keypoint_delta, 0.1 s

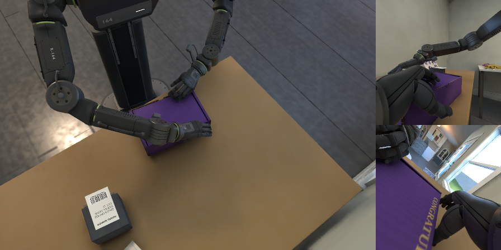R 39 982 487, 24 97 10, 89 -26 38, 79, tips 13 -7 104, 18 86 105, 3 85 105, -11 85 102, -23 85 87. L -51 956 663, -78 57 -26, 4 46 89, 61, tips 12 -2 105, 18 -76 106, 3 -76 105, -11 -76 102, -23 -78 91. Base. Camera 1038, 1 88 47, 100 -1 0

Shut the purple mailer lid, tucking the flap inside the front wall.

R500500500496501498504499502t500500500i500500500m500500500r500500500l500500500 L500502499500502507499499498t500500500i500500500m500500500r500501500l500499500 B500500500
